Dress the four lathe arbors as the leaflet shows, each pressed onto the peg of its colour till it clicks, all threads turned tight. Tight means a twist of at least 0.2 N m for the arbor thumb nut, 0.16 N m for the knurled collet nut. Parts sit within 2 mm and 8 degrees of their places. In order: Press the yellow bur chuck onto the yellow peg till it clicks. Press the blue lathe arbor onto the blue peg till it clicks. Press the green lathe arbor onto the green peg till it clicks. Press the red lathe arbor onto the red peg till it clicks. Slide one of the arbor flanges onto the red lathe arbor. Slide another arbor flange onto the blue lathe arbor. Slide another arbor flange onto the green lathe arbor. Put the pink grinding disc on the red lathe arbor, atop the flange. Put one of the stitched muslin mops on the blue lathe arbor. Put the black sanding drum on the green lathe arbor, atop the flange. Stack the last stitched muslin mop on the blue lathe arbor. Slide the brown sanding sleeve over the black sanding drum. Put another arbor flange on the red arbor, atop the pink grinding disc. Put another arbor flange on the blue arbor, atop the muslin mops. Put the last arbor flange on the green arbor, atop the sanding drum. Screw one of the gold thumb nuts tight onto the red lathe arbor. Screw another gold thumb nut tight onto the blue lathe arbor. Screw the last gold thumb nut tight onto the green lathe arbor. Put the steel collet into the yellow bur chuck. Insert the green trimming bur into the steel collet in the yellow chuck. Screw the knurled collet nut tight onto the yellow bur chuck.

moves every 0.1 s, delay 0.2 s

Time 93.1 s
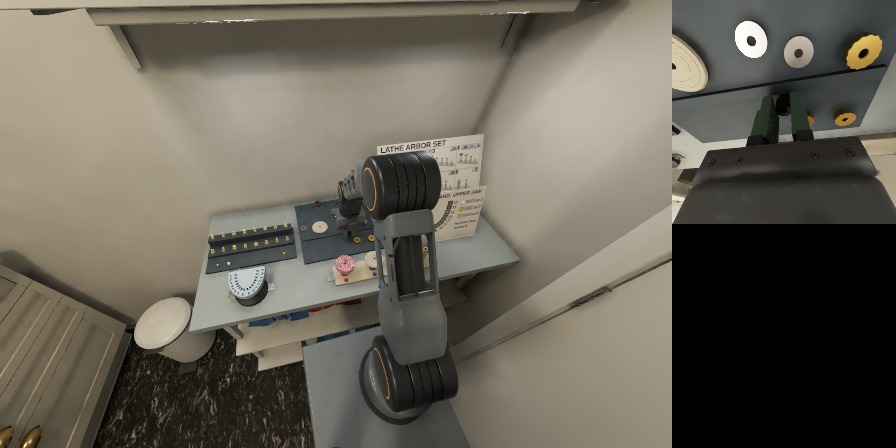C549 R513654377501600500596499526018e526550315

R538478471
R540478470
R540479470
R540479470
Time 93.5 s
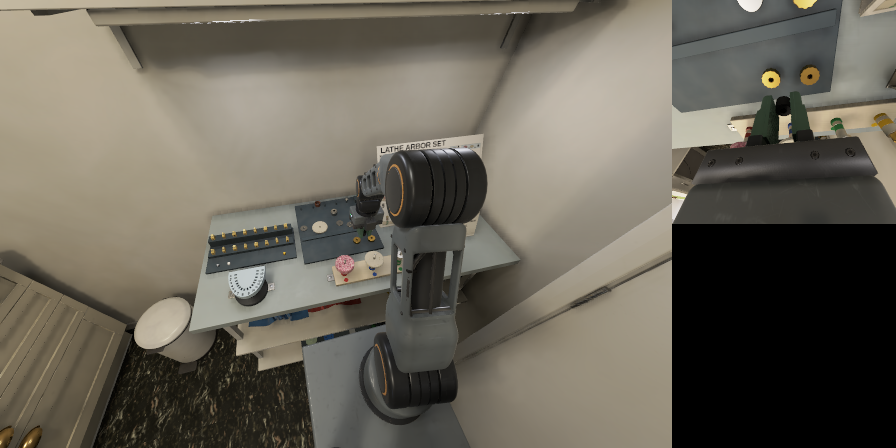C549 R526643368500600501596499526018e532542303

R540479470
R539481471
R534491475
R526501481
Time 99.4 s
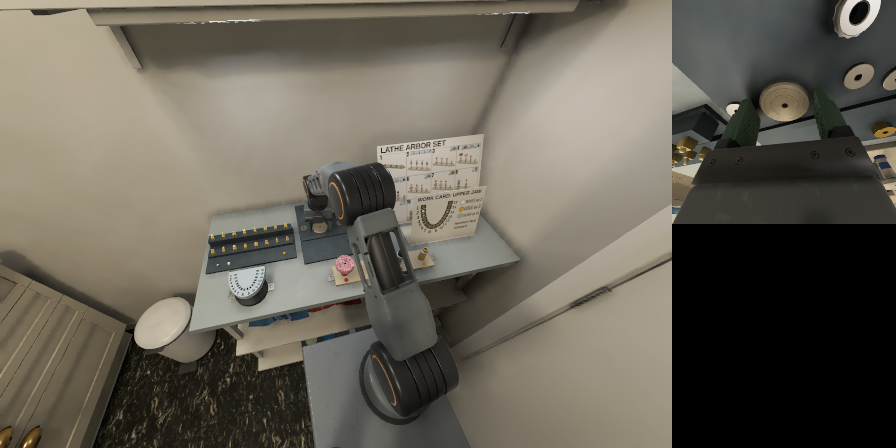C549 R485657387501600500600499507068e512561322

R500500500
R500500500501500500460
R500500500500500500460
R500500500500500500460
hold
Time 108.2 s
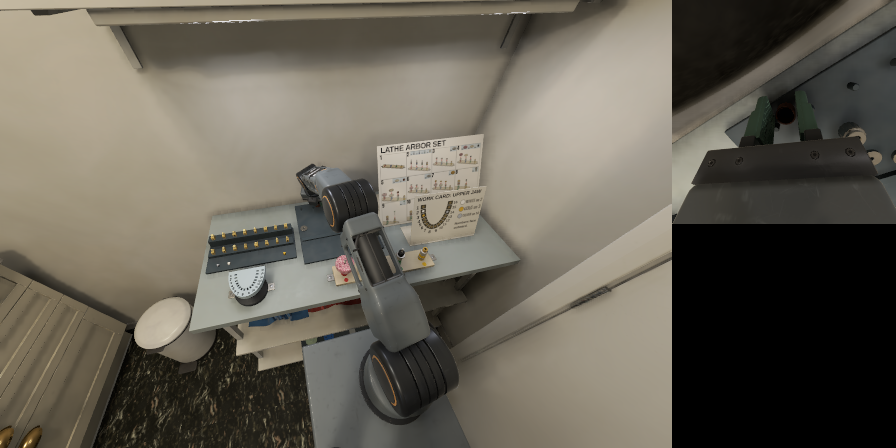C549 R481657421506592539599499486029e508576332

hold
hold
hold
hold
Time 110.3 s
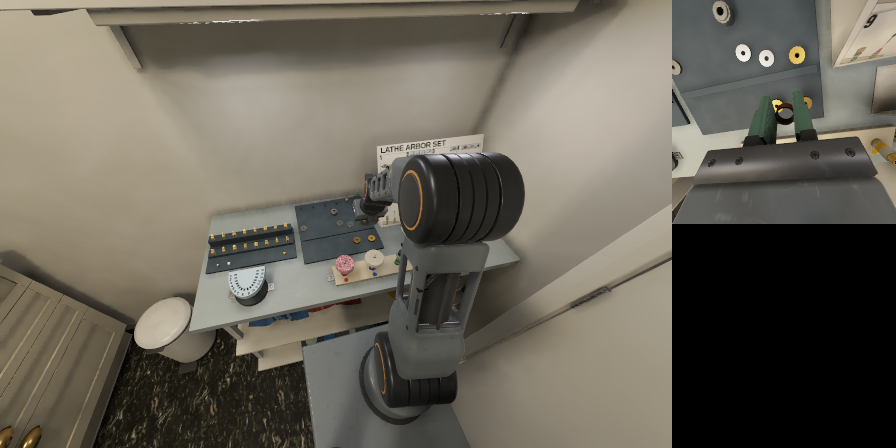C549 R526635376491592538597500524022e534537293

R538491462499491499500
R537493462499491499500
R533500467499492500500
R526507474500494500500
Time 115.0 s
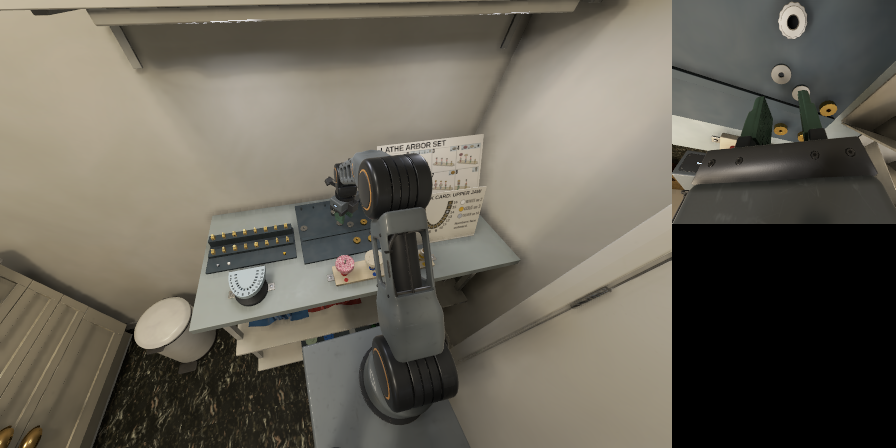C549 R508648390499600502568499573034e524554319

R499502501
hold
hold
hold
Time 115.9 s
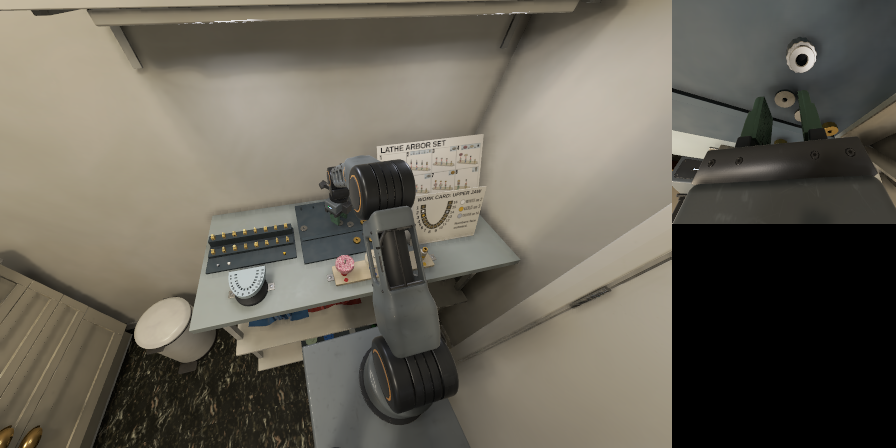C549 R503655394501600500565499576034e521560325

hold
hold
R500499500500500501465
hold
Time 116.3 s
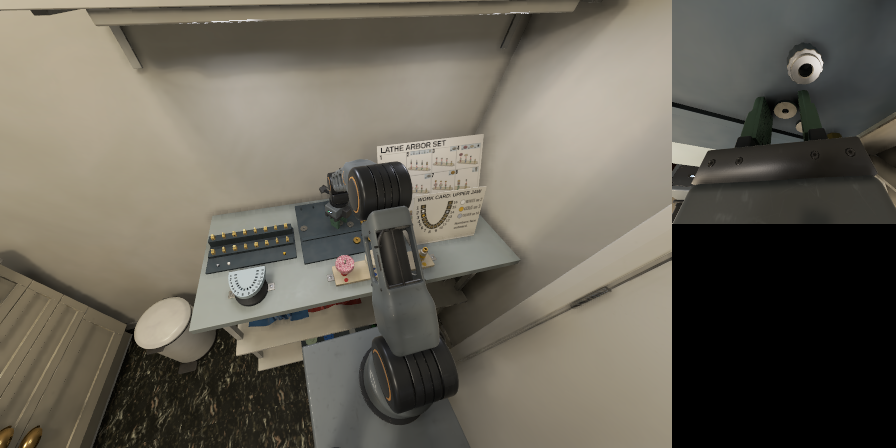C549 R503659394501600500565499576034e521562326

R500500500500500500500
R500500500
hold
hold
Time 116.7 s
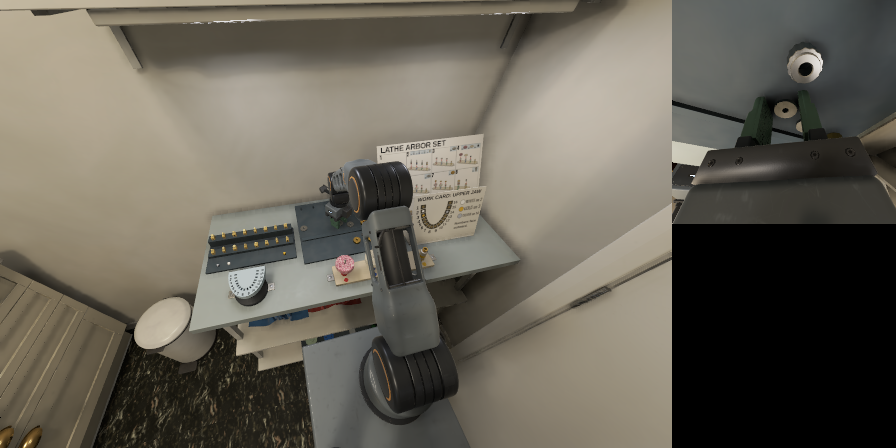C549 R503659394500600500565500576034e521562326

hold
hold
R500488498
R501476494
R501469481
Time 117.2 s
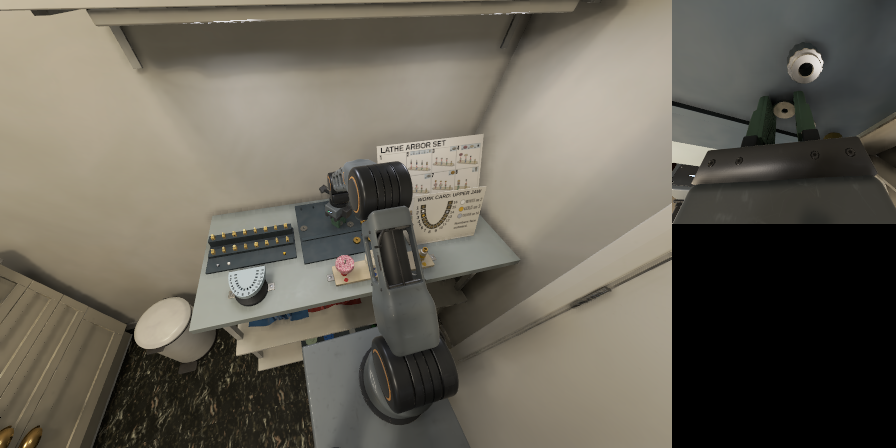C549 R503659394500600500565500576025e521562326

R502470469
R502475460
R502481456
R502485454
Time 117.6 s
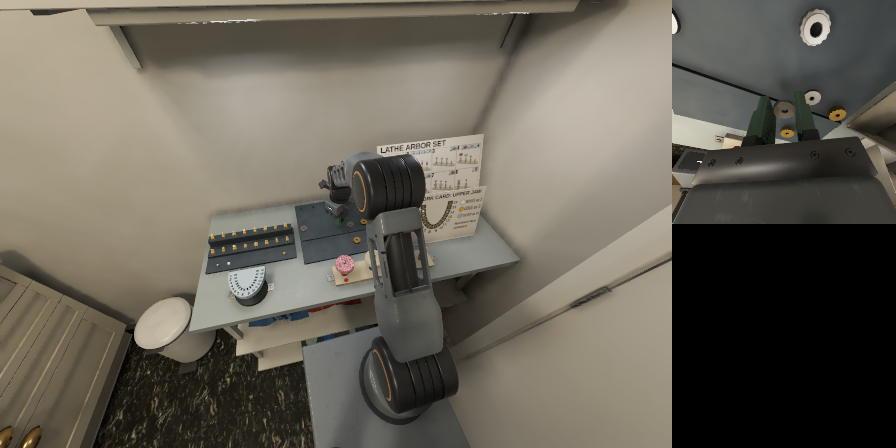C549 R504648386500600500565499576025e522553317

R503485452
R503485452
R503485453
R503485453
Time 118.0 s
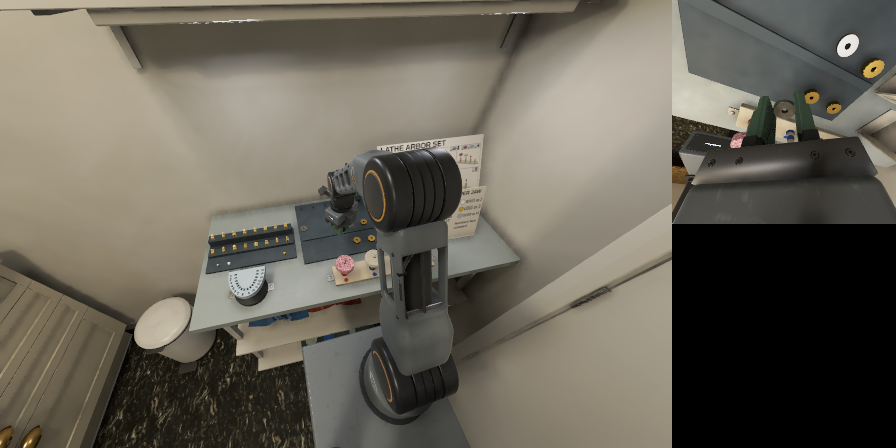C549 R505640367500600501565499576025e525541301

R502487454
R502495460
R502504468
R501507481
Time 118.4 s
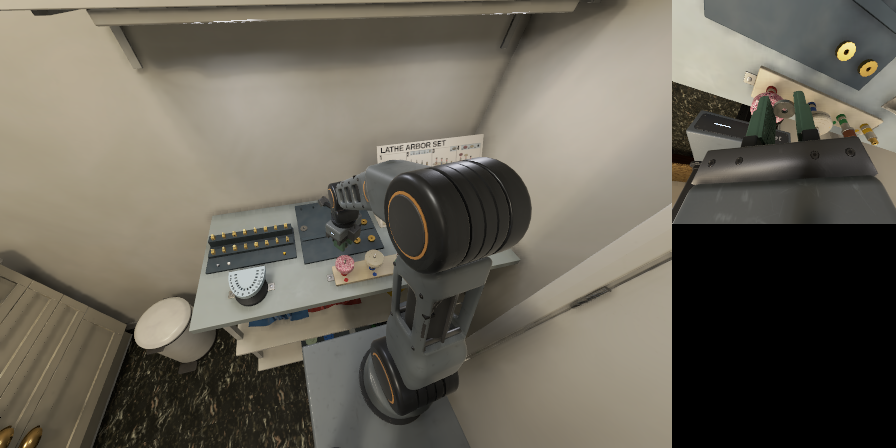C549 R507634347500600501565499576025e530535283

R500505493
hold
hold
hold
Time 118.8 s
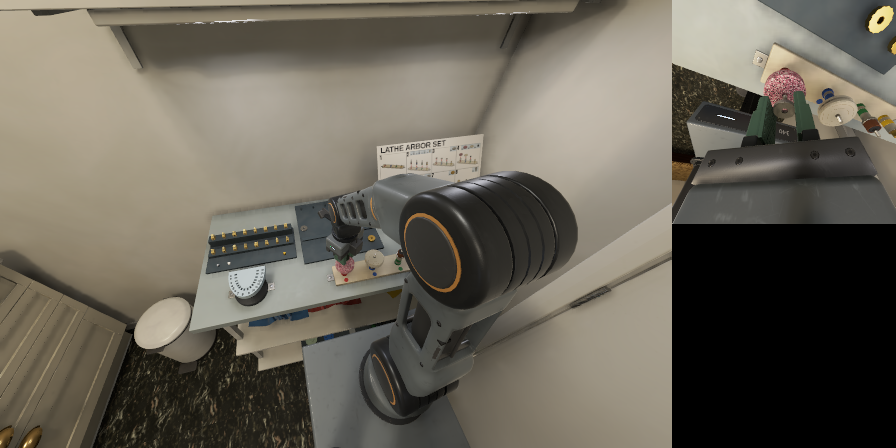C549 R507636339500600500565500576025e531534277

R501503499
R501507499
R500509499
R500508500
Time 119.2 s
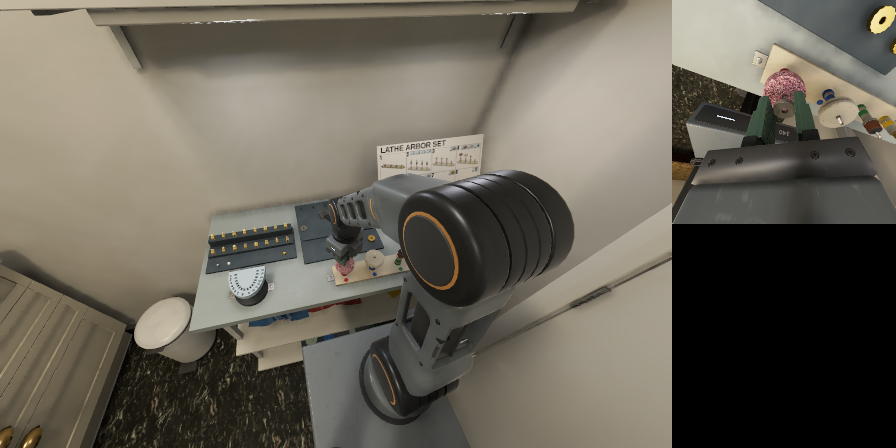C549 R507637338500600500565500576025e531534278

hold
hold
hold
R500506500
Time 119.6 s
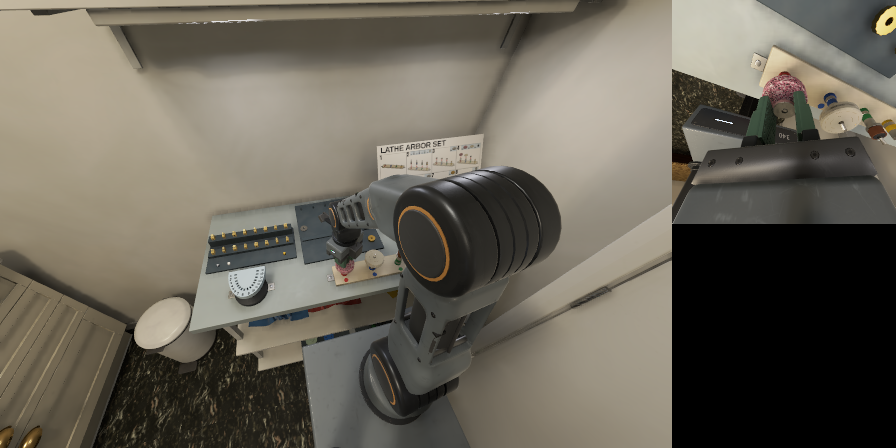C549 R508640338500600500565500576025e531534279

R500510500500500500510
R500508500500500500509
hold
hold
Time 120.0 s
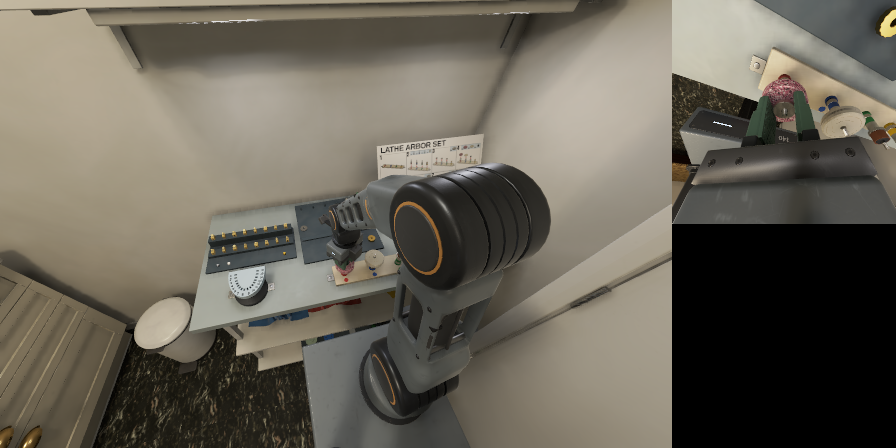C549 R507642338500600500565500576025e530534281

R500500500
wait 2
R500488500
R500477503500501500500
R502475516500505500500
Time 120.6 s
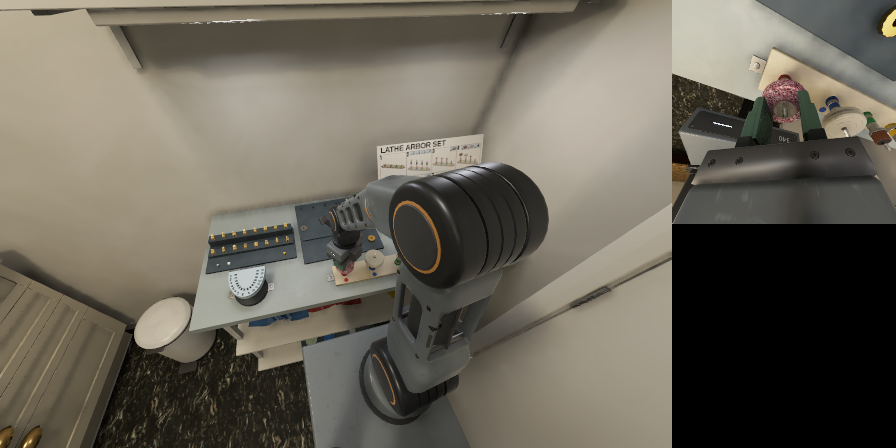C549 R508642338500600500565500576034e530534282

R505484531500510500500
R506498541500513500500
R506510544500514500500
R506517544500515500500
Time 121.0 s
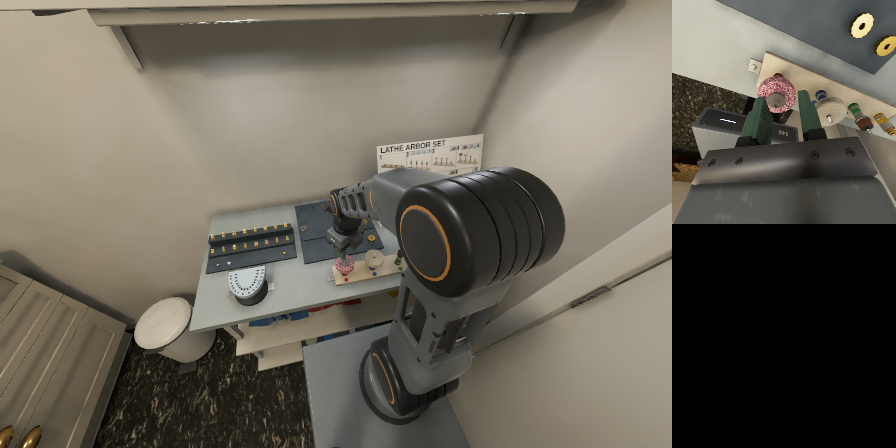C549 R508634345500600500570500571034e531534281

R507519544500515500500
R507518544500514500500
R506518545501514500500
R506518545501514500500
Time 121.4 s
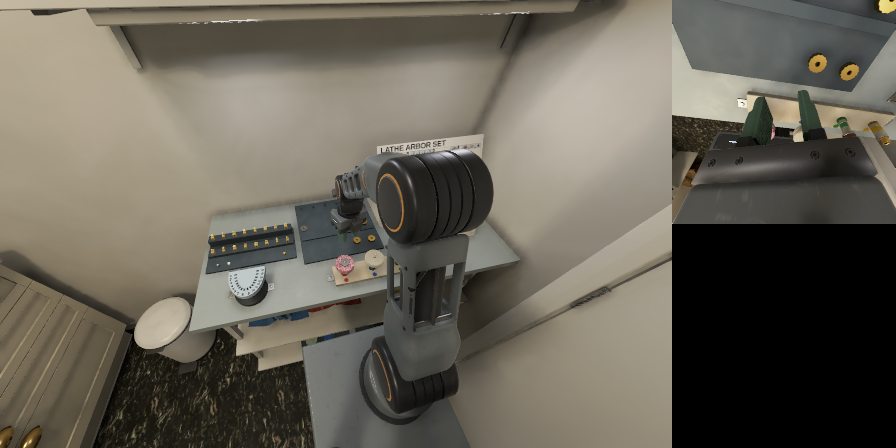C549 R510638361500600500582500557034e528540298

R506518544501514500500
R506518539501513500500
R505516531501510500500
R503511519500506500500
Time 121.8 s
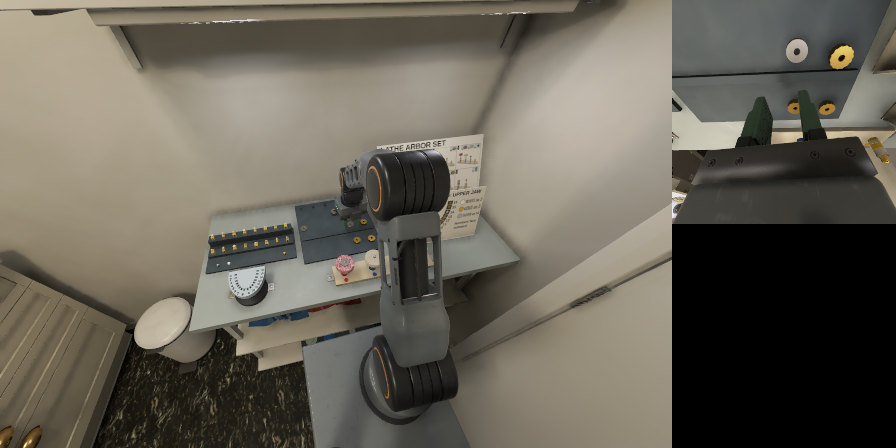C549 R513646380500600500592500538034e527549314

R501506508
R499502502501501500500
hold
hold
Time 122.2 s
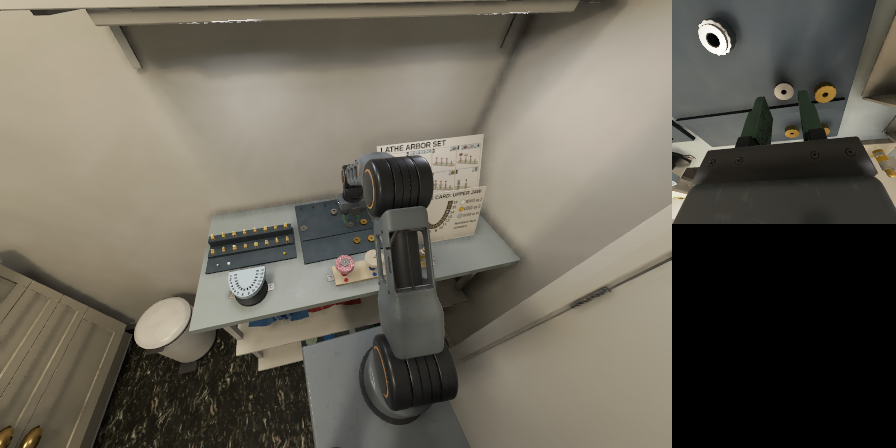C549 R514651392500600499596500526034e526556322

hold
R500509500
R500518500
R500519499
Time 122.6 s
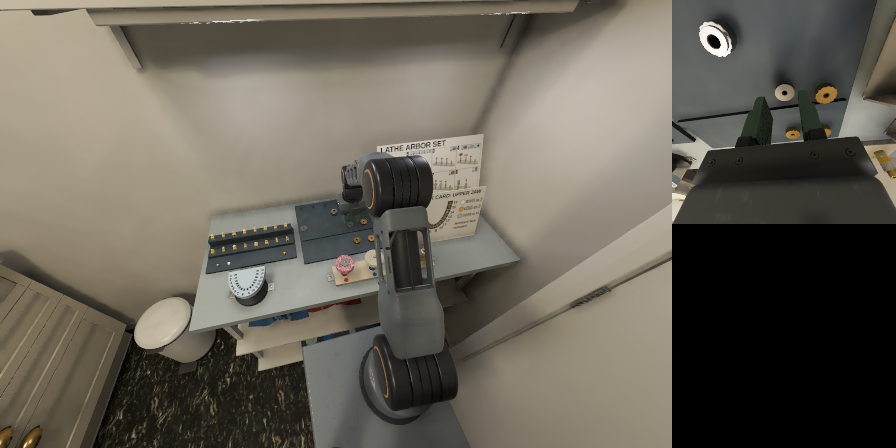C549 R514651392500600500597500526034e526556322

R500514500
R500507500
hold
hold
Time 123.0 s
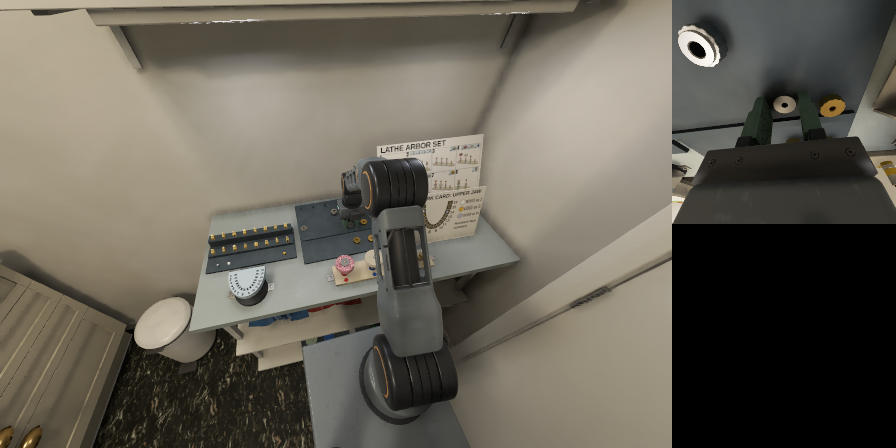C549 R514658392500600500597500526034e526559325

R500500499500500500466
hold
R500500500
hold
hold
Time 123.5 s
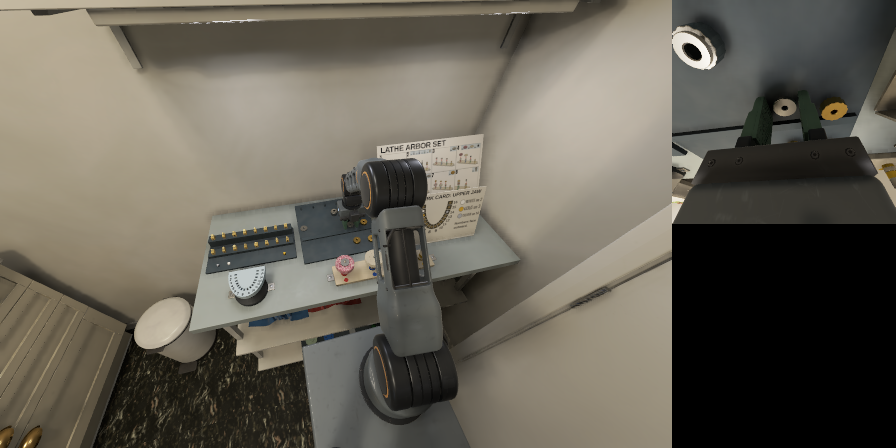C549 R514659391500600500597500526034e526559325

hold
hold
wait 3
R501486497
R503472492
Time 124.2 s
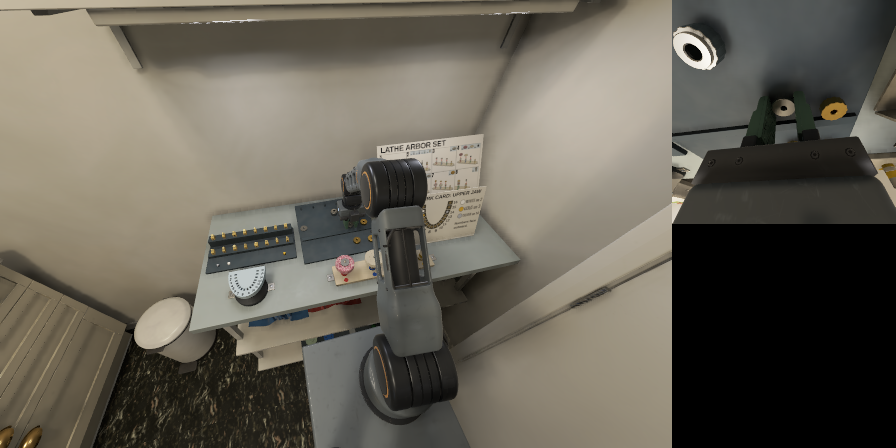C549 R514659392500600500597500526026e526559325

R508466479
R512469465
R514474457
R516479453
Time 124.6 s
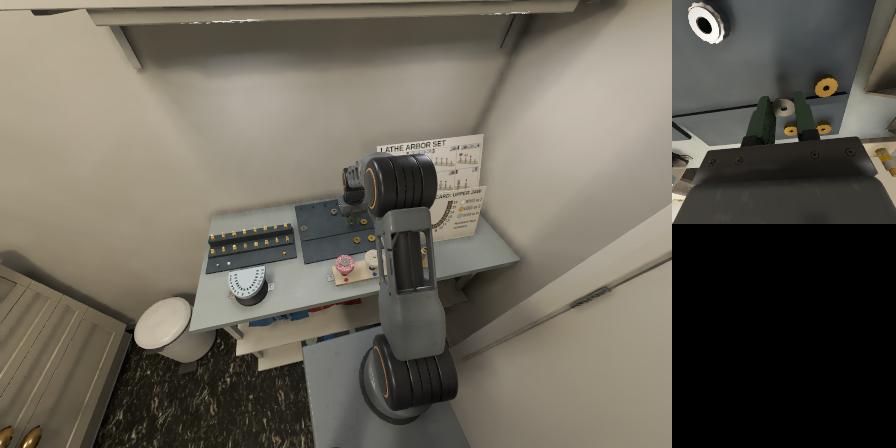C549 R516650387500600500597500526026e527553318

R517482451
R516483451
R516483451
R516484452
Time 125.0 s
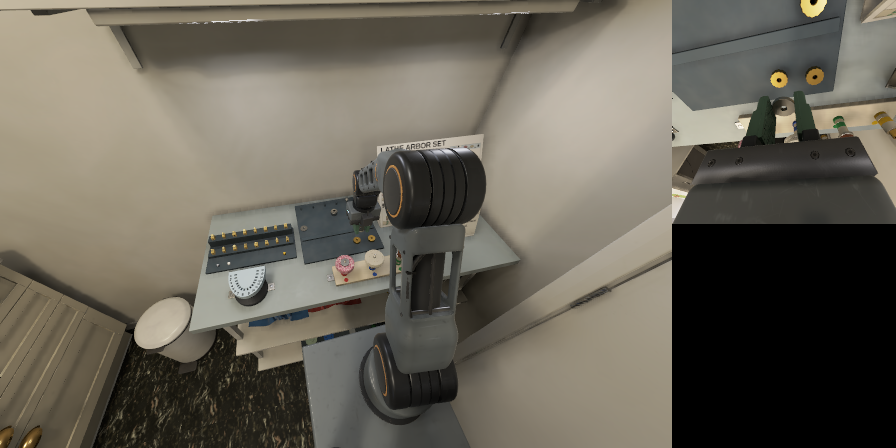C549 R522640368500600501597500526026e531540300

R515492457
R512501465
R507505480
R503505493
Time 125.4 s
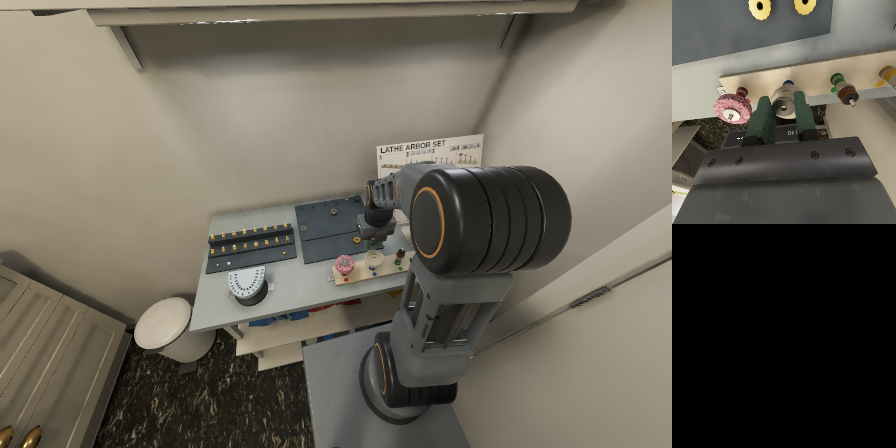C549 R529634349500600501597500526026e535534281

hold
R500501500
hold
hold
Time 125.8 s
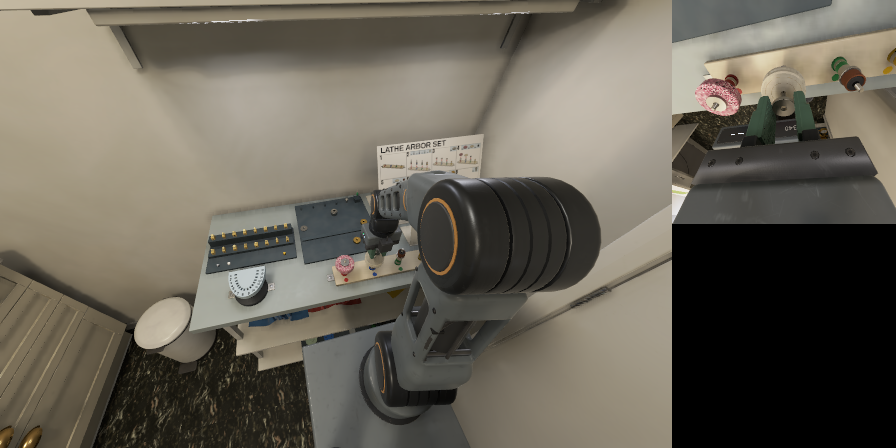C549 R531636343500600500597500526026e535533278

R500504500
R500507500
R500508500
R500507500
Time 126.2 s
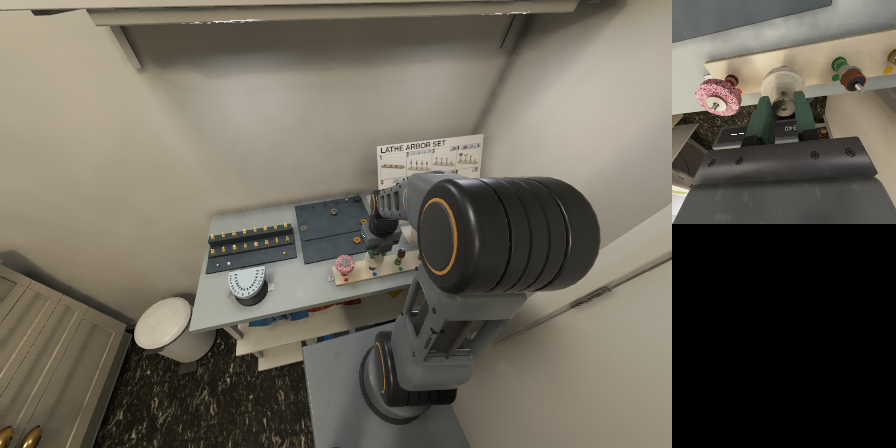C549 R531637343500600500597500526026e535534278

R500505500
hold
hold
hold
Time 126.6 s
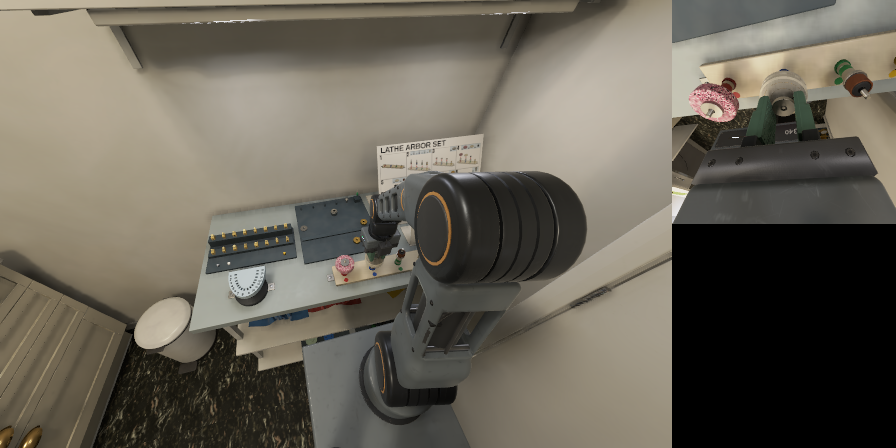C549 R531640343500600500597500526026e535534280

R500505500
R500510500500500500510
R500508500500500500508
hold
hold
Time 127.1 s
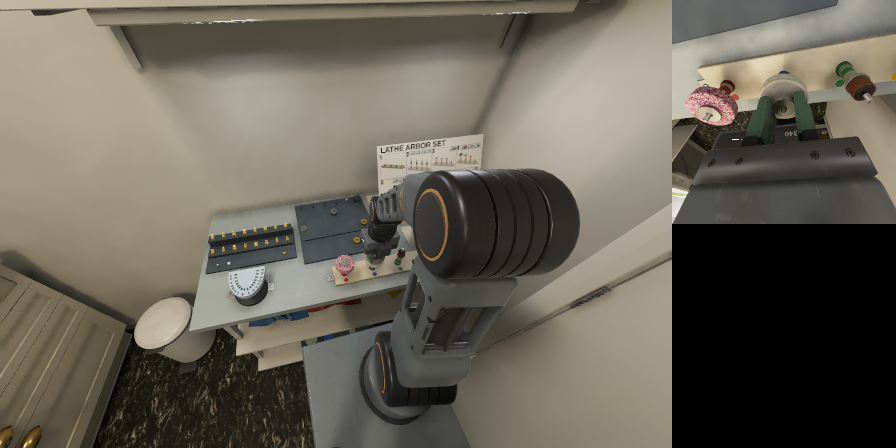C549 R531641343500600500597500526026e535534282

hold
hold
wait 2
R500487501
R497475502500501500500
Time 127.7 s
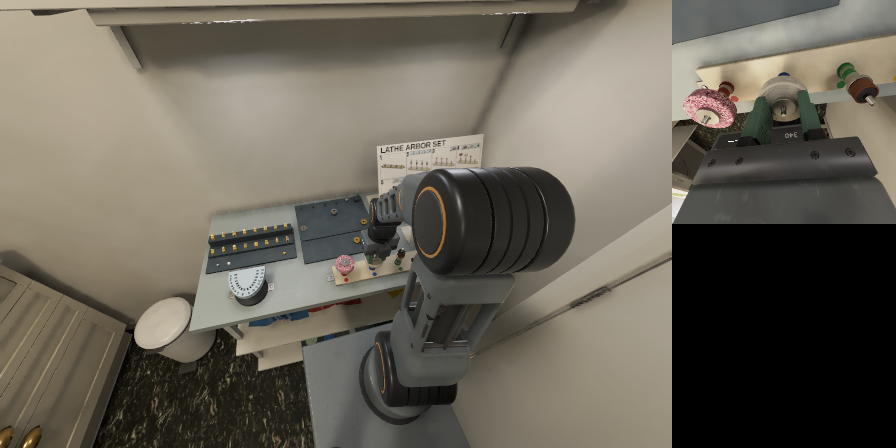C549 R531642343500600500597500526033e535534282

R486473510500507500500
R475482519500512500500
R467496526500515500500
R465507527500517500500
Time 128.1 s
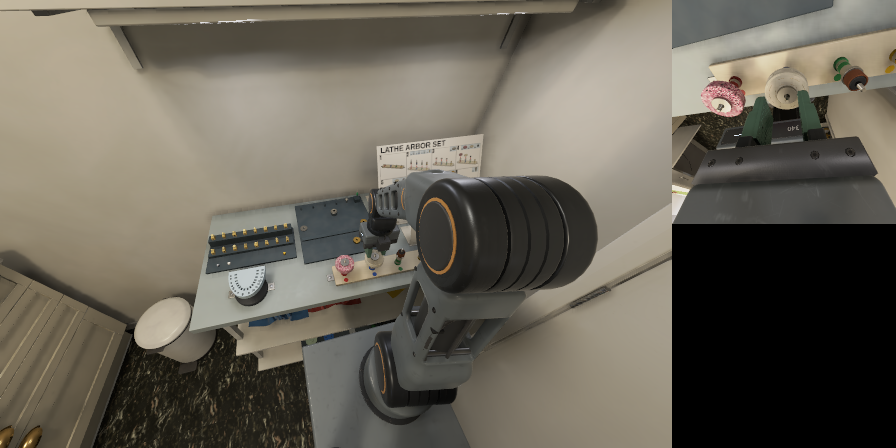C549 R530636344500600500597500524034e535534278

R464512527500518500500
R463513527500518500500
R463513527500517501500
R464513528500517501500
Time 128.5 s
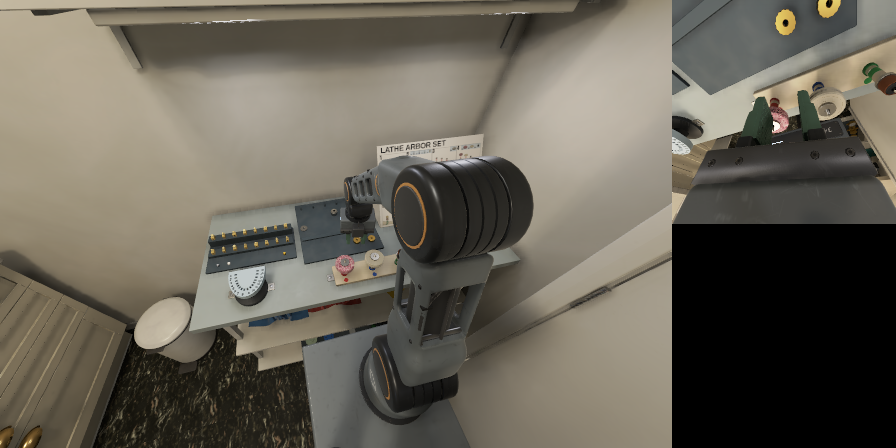C549 R514635356501600500600499498034e530536289

R464514528500518500500
R463514527500518500500
R463513527501517501500
R464513528501517501500
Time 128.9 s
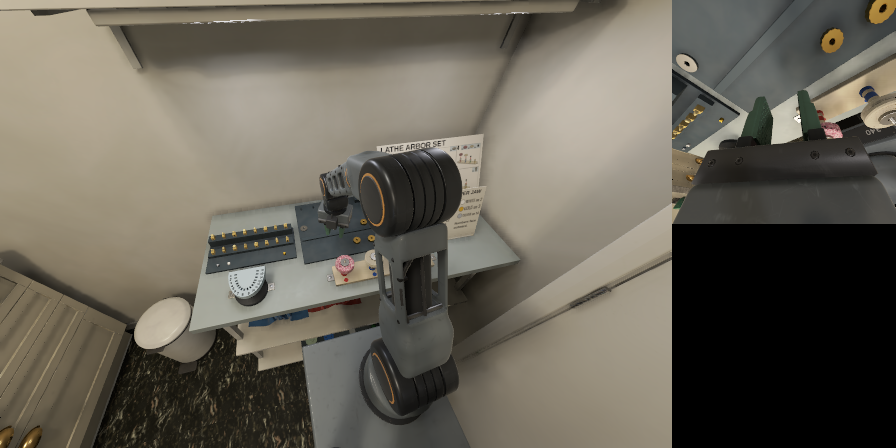C549 R498641367501600500596499472034e522543303

R464514528501518501500
R464514527500518500500
R468514524500516500500
R473513521501513501500
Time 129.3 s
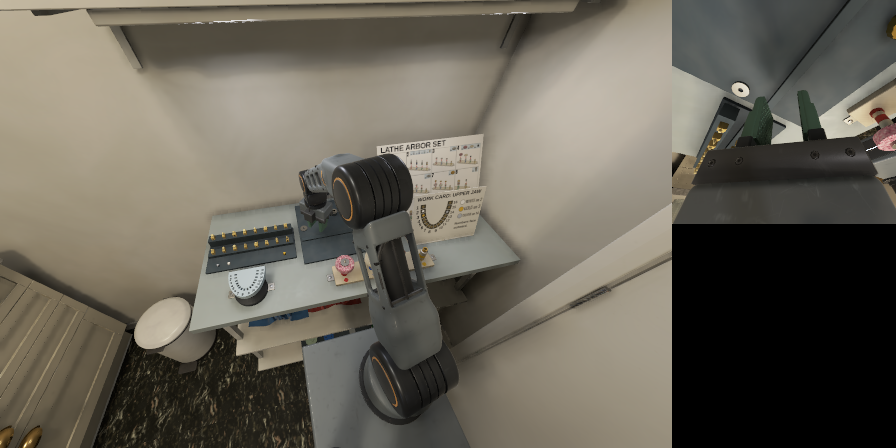C549 R483646379501600500586499448034e513552314

R483510513501508501500
R493506505
hold
hold
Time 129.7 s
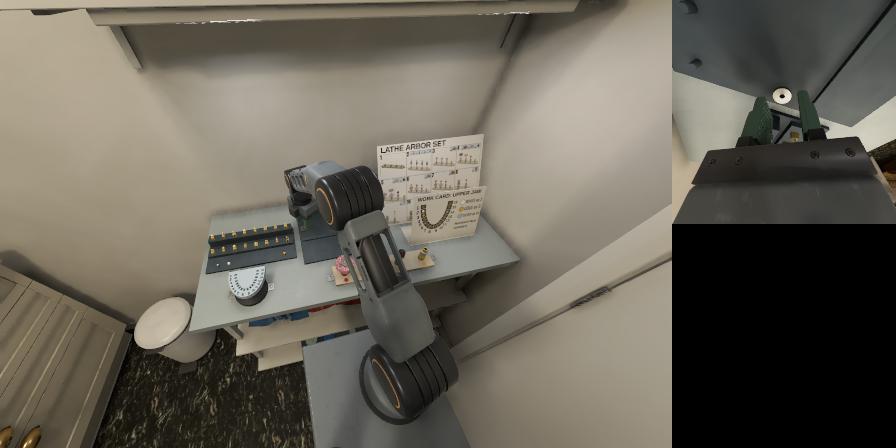C549 R471651387501600500574499433034e507562321

R501509501
R501517502
R501518501
R500513501
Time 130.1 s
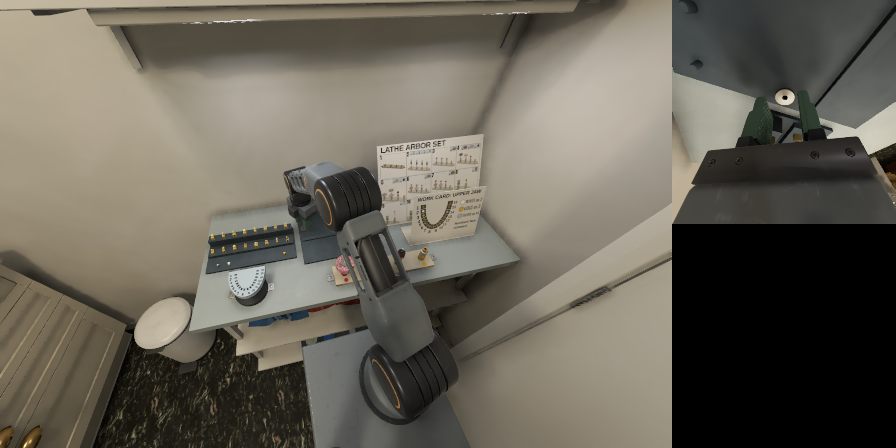C549 R471653387500600500574500433034e506563322

R500508500
hold
hold
R500499500500500500466
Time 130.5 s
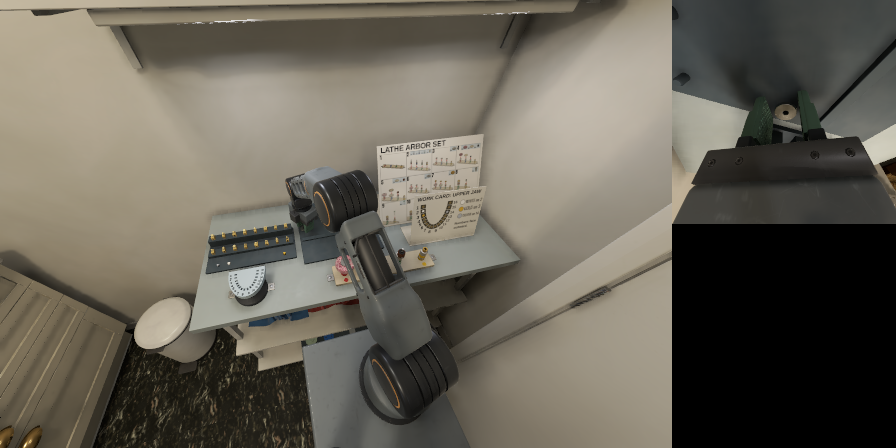C549 R471659388501600500574500433034e505566324

hold
hold
hold
hold
hold
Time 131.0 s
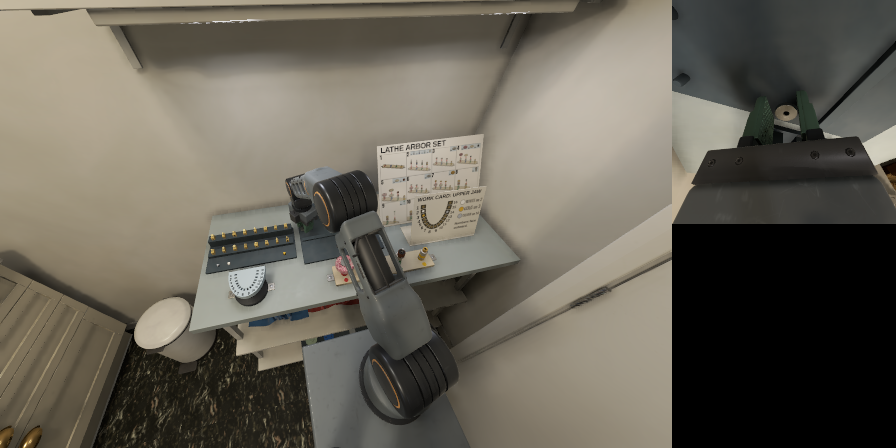C549 R471659388501600500574500433027e505566324

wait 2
R503487498
R507475496
R520471491
R532475485
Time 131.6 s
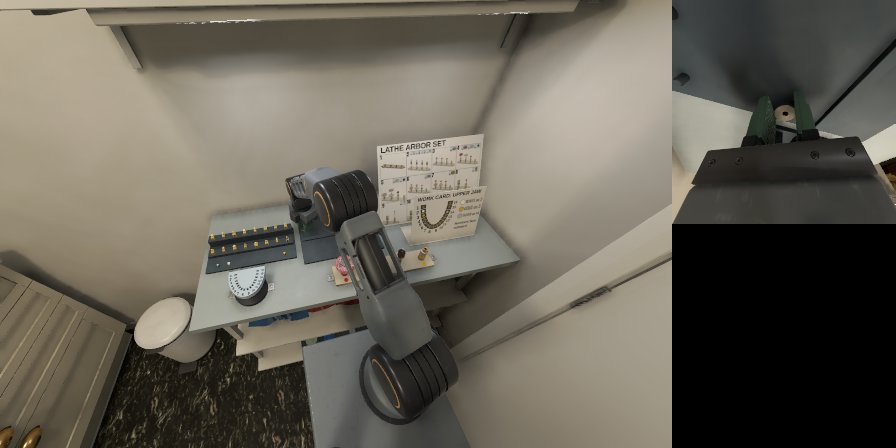C549 R471659387501600500574500433025e506565323

R540480481
R544486479
R546490479
R546491479
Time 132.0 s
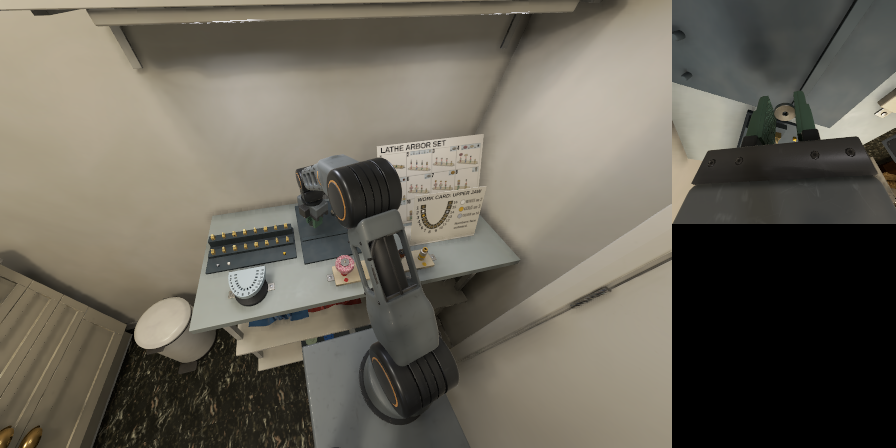C549 R483646382500600501574500433025e514554316

R545490479
R545490479
R546491479
R546491479
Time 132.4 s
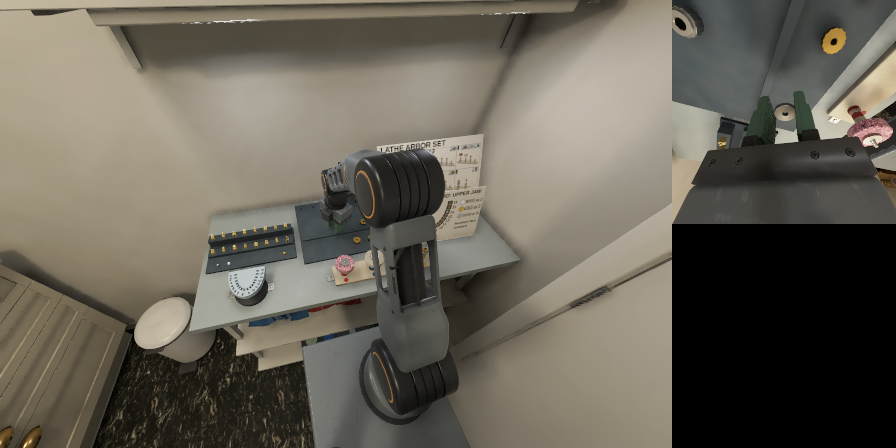C549 R500643374500600500574500433025e523545307

R546490478
R545490479
R545490479
R545491479
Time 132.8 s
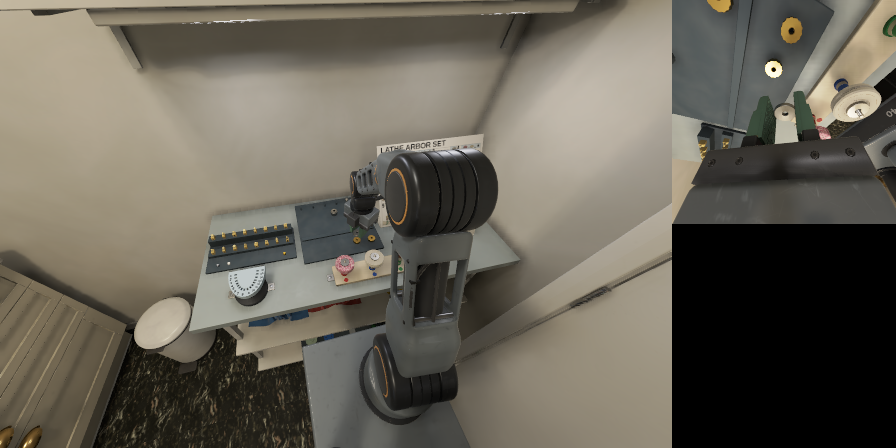C549 R522638365500600500574500433025e532539297

R546491479
R545493479
R539500482
R531507486
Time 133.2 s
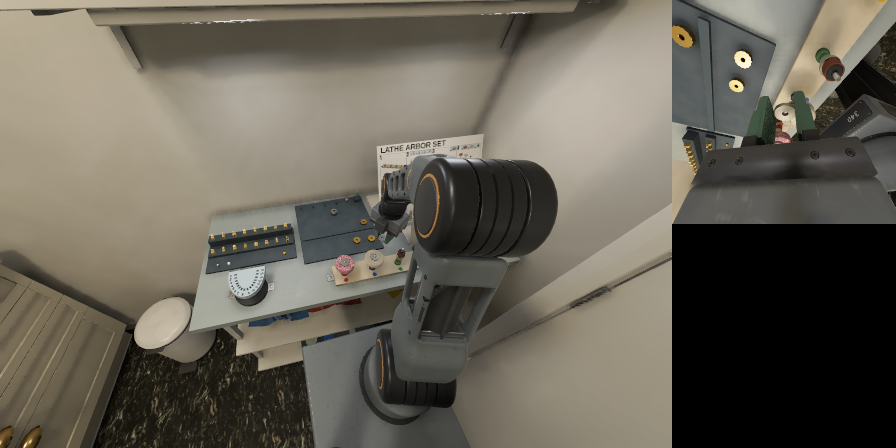C549 R541634356500600500574500433025e537535287

R518508492
R507506497
hold
hold
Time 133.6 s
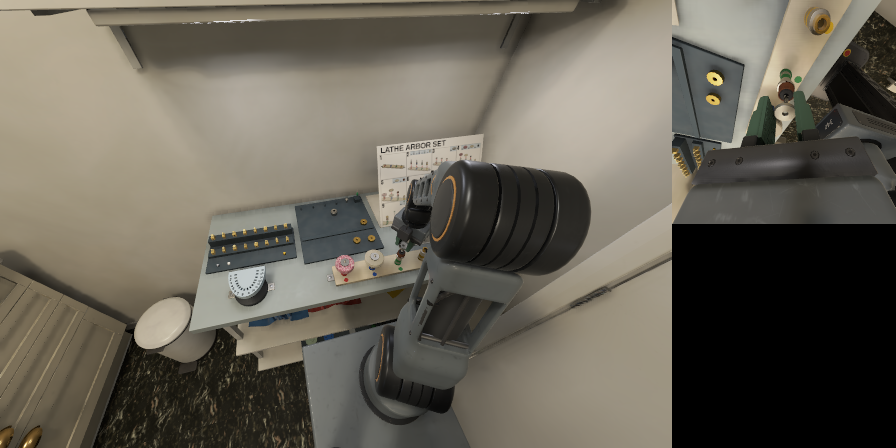C549 R554635350500600500574500433025e539535284

hold
R499503501
R499507502
R500509501
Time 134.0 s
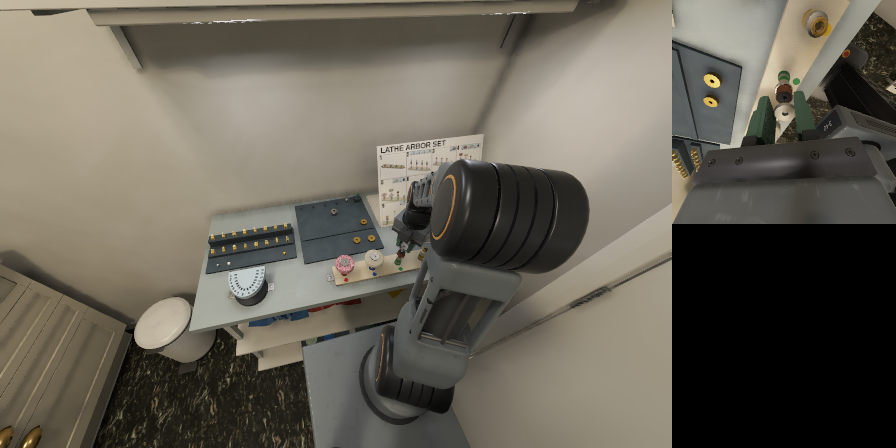C549 R554636350500600500574500433025e540535285

R500507500
R500504500
hold
hold
